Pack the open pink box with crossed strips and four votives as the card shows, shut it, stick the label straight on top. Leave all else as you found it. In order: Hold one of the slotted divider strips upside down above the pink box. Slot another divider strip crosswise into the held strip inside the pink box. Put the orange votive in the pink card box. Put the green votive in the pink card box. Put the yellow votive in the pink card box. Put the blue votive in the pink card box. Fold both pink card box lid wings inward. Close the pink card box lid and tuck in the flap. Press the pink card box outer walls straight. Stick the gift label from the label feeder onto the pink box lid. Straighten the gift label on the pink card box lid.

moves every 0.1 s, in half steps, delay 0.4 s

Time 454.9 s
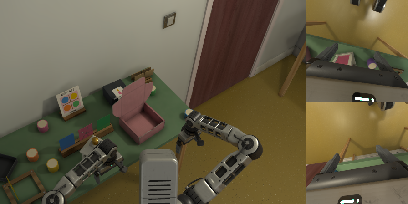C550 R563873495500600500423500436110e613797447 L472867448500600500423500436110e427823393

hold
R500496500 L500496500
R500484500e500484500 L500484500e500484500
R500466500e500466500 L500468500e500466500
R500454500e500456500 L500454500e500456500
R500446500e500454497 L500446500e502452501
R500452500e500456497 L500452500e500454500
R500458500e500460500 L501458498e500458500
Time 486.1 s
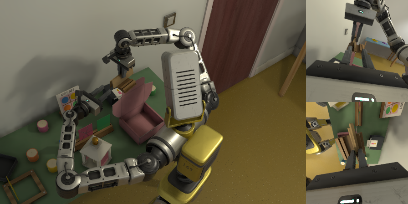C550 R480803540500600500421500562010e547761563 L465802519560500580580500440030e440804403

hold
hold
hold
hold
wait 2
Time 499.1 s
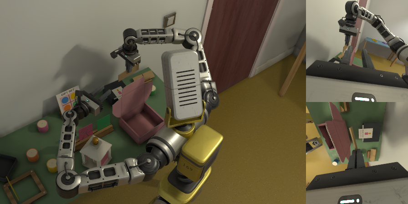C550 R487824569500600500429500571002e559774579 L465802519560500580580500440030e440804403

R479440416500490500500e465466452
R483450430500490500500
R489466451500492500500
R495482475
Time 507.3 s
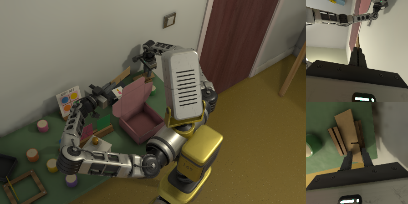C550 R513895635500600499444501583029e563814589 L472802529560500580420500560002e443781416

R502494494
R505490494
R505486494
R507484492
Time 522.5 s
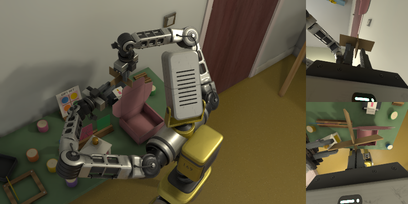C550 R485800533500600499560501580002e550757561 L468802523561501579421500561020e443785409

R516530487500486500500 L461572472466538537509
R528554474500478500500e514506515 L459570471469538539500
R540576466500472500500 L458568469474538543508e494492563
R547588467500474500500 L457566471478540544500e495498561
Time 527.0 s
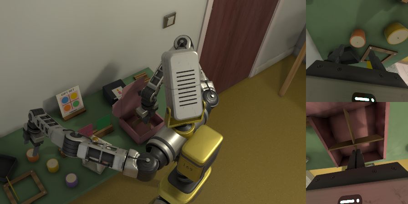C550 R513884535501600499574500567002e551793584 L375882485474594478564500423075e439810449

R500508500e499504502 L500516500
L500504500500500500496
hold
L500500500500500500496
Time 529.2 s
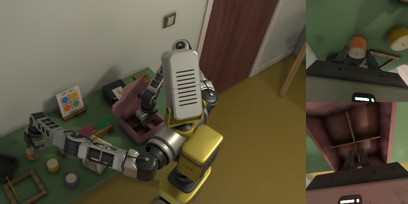C550 R513882535500600499575500567020e555793585 L375882485474594478564500423053e439808447

R548482591506482502500e645550503 L588438533501508498500
R542486599506464502508e634554488 L593442533501508498500
R533490602506452502500 L596448532500510497500
R522496603505444504500 L599454529501508496500
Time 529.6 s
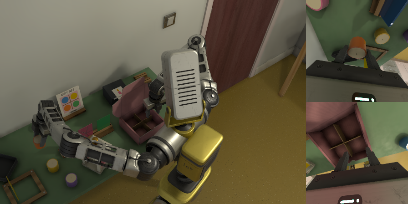C550 R524872547497600504586500552066e581793589 L390865492472594480560500420053e439795441

R513502601503440503500 L602462529501506496500
R505506599503438503500 L604468529500504497500e515466516
R490512597503438500500 L607476529500502497500e517468523
R477518594501442496500 L610484528503498497500e518474528
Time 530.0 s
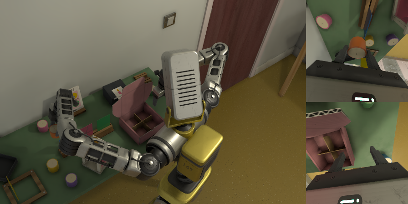C550 R532869568493600506568501573076e606804585 L410853499472594482554500416053e441786439

R455520580499454492500 L610494526503494497500
R440520564499470486500 L610502523500490497500
R444516541499484486500 L608510524500484497500
R461510521501494490500 L608518524501478498500
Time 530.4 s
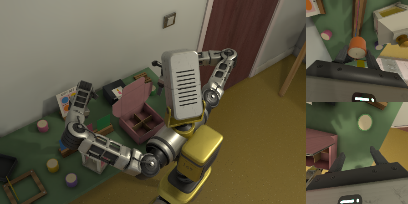C550 R532871589490599503529500596076e607805585 L433847504473595484552500415053e444780444

R482504508501498496500 L610526526500474500500
L608532524500468500500e537502574
L604538526500462500500e541508575
L600544528500456500500e544518575
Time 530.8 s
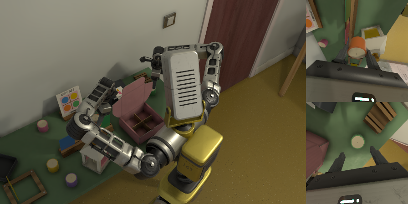C550 R521875602499600499510501600076e589801590 L457848510476595482560500420053e449778455

L597548531497450500500e548528576
L595550531497444500500
L589548534497440503500
L579544534496442502500
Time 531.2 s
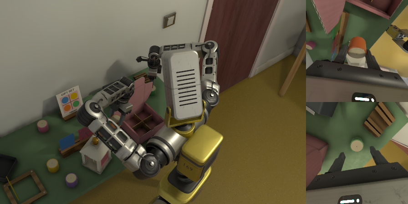C550 R520876602500600500509500600076e588801590 L480856515481595476578500438053e458780471

L559534527497454500500
L535520517500470500500
L516508509500486500500
hold
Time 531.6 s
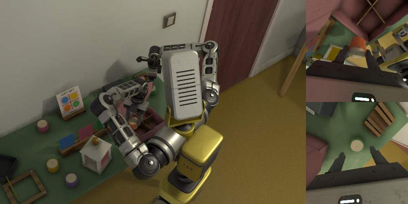C550 R520876602500600500509500600076e588801590 L500867522492594468597500476053e469788486

hold
L498498499
R500502500 L498502499500500500505
R500512500 L500516500500504500500
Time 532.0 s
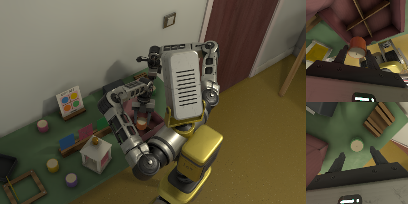C550 R520876602500600500509500600076e588801590 L507871526498594466600500495053e472791489

R500524500 L500534500500506500500
R501540498 L500552500500504500500e496542507
R501548498 L500564500e491566508
R500548500 L500562500e490568505
R500542500e493520502 L500550500e498550506
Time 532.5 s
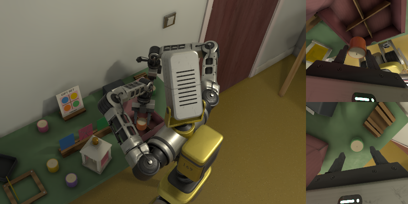C550 R520877602500600500509500600076e588801590 L507873525498594466600500493053e472792489

R501534498 L500534500e499532502
R500524500500500500473 L500522500500500500510e499524502
R500514500 L500510500500500500506
hold
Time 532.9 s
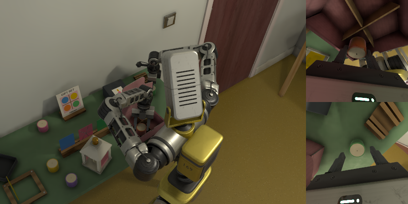C550 R520887602500600500509500600076e585805590 L507887525497594466600500492053e471806491

hold
R502500501 L500498500
R502486501500500500495 L500484500
R503466500 L500466500
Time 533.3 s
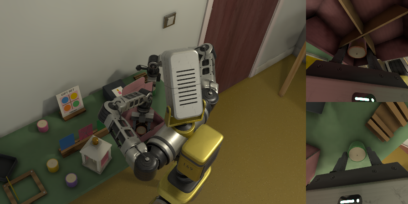C550 R520891602500600500509500600053e584806591 L507891525497594466600500492059e470809491

R505438494500494503500 L500442500
R516422487500486506500 L495424496500506500503
R537432469500468513500 L477430483500526500500
R557454449498452517500 L457446471500546500500
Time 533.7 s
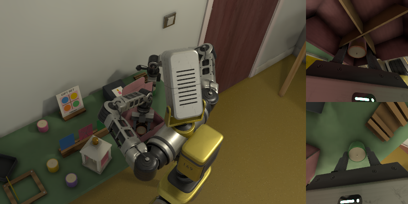C550 R520890602500600500509500600053e585805590 L507889526497594466600500492059e470807490

R560464427496450517500 L443458465500556500500
R550468411495456515500 L439466466500560500504
R535470401498464509500 L438470474500562500500
R520472396499474502500 L439470479501562498500
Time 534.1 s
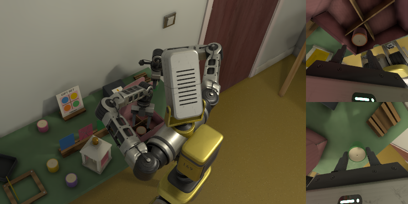C550 R526876597493600500492500600053e602804587 L504874523493594467598500479062e465798486

R502478396500490494500 L436470485501560498500
R483484396502506491500 L434470491500560500504
R464494401503524487500e395456542 L433472495500562500500
R454504406503540484500e354442541 L432474497500562500503
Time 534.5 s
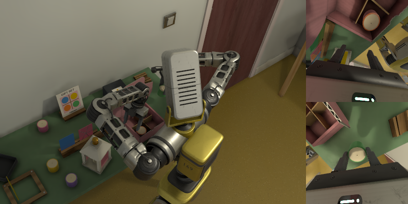C550 R536869578485599495462499592053e616808581 L491867517479594474578500438066e457791477

R451512413503550484500 L429478494498560499500
R457520418500554487500 L427478493498560499500
R468518439500544494500 L424482490500562500500
R482512463498530499500 L421486488500562500503e470498419
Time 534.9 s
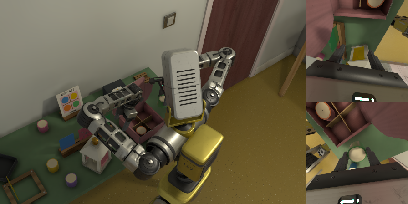C550 R531867556492600498471500596053e595800588 L476860515470595487542501409073e450787465

R492506482 L416492478500560500500e473504411
R497502495500504500500 L411498471500560500500e475514403
L410508457500554500500e481522397
L412516449500544500500
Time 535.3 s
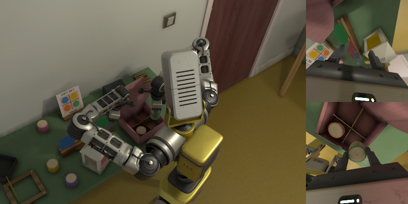C550 R523870541500600500504500600053e571796589 L460856513468595501497500400076e443786449

L418522443499534502500
L421528438499526502500
L427532435500520500500
R500498500 L429536432500514500500
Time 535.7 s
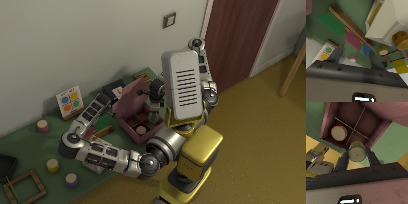C550 R522871539500600500508500600053e570796589 L440857505472595514457501410076e439791426

L429538432500506503500
L429542432
L431542436500498503500e514518456
L434538441500496503500e513514464
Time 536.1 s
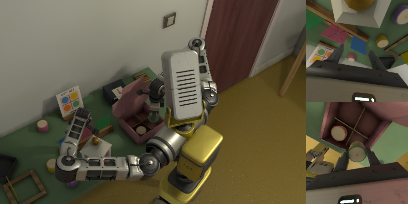C550 R522871539500600500508500600053e570796589 L424863492475595519441501419076e440798408

L448528456502496501500e508510478
L468520473502496501500e506508484
L485510487
hold
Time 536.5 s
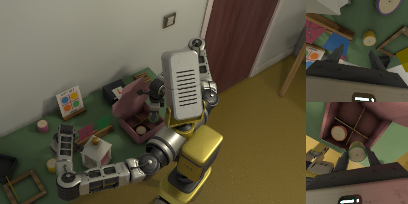C550 R522871539500600500508500600053e570796589 L408872477473594520440500420076e442803398

hold
hold
hold
R500514503500496500500 L500512500
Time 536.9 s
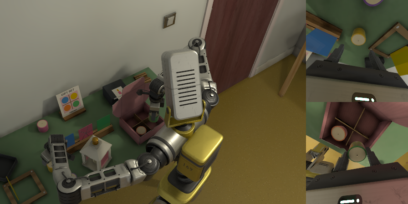C550 R522871539500600500508500600053e570796589 L402876472472594520442500418076e443804397

R498534506500492500500 L499526502
R499554504 L499540502
R499566502 L497548503
R500562500 L497548500
R501550498e483522498 L498542499
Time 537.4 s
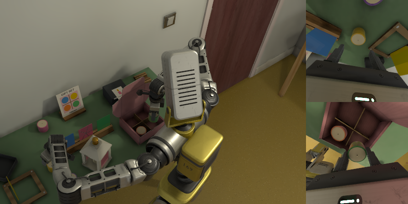C550 R522874540500600500506500600053e570798590 L402877472472594520442500418076e443805397

R500534500 L500534500
R500522500500500500510 L500526500500500500473
R500510500500500500506 L500514500
hold
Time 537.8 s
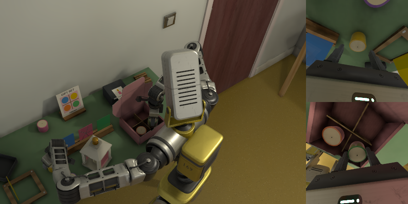C550 R522887540500600500505500600053e566805590 L401887472472594520442500418076e441808400

hold
R500496500 L500498500
R500482500 L500484500500500500495
R500462500 L500462500
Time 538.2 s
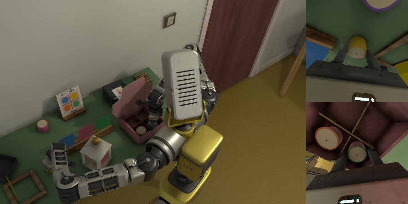C550 R522891540500600500505500600059e565806590 L402892472472594520442500418053e441809401

R503438500 L505434504502502501500
R512424505500504497509 L515414507502504501500e510468482
R549444523498518487500 L537410518500510500500
R587476543497530479514e597494501 L556414530499516502500
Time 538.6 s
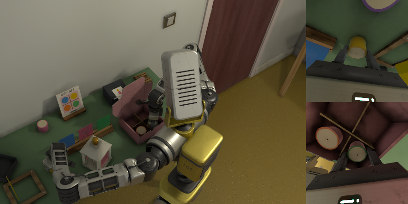C550 R522888540500600500505500600059e566804590 L401890472473594520442500418053e442808400

R605496550495536475500 L567420542500520503500
R609500548494538474500 L569422549503520503500
R610502544492536475500 L569430554505520504500
R610502541493534478500 L570436560506520505500
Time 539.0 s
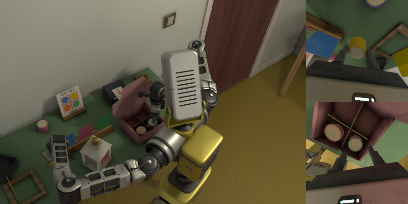C550 R529876544506600499514500599075e580799590 L407872475473594521438500422053e443802397

R608500537494532482500 L573444565506522505500
R603500533493528486500 L576452568507524504500
R580500524495522490500 L582464567506524502500e491468553
R554502514498514493500 L587474567503524503500e492466562
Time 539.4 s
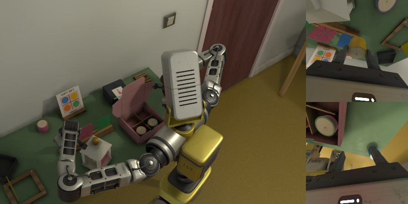C550 R552875554522597490540501592075e609807584 L422856486474593528427500432053e443797400

R526502509e521502481 L590486564502526501500e493472570
L594496559498526499500e494478574
L598508555497526497500e498484582
R500500500 L599516553495526496500e501488588
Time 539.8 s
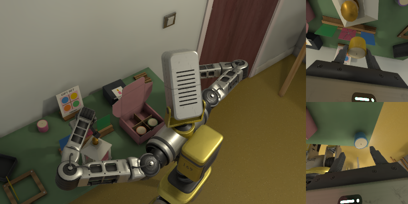C550 R571875559527594480557501582075e629816570 L440847500477591535416500446053e441790412

L598522552494524498500e506490592
L595528549494524498500e513498598
L593534551493524496500e518506599
L589538553493522496500e525512600
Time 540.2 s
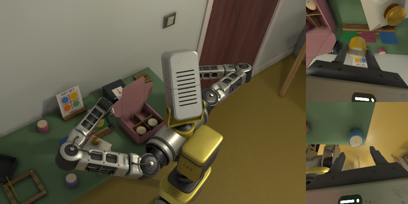C550 R573876560528594480558500582075e630816570 L460847513485591538407500464053e440786430

L585540557493520499500
R500500500500502500500 L581540562494520500500
L576540568497520500500
L568540574501518498500
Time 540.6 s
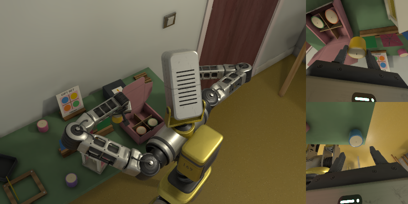C550 R573875560528594480558500582075e630816570 L481854525493594534402500481053e444787452

L557538581503514500500
L547534580504512501500
L533524566506510500500
L519514543
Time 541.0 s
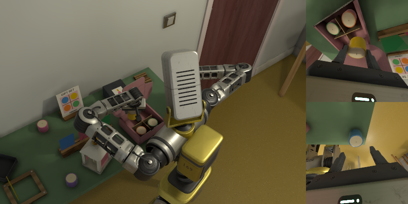C550 R573875560528594480558500581075e630816570 L499864539498595531400500496053e453793473

L506504521503502500500
L500500506
hold
hold
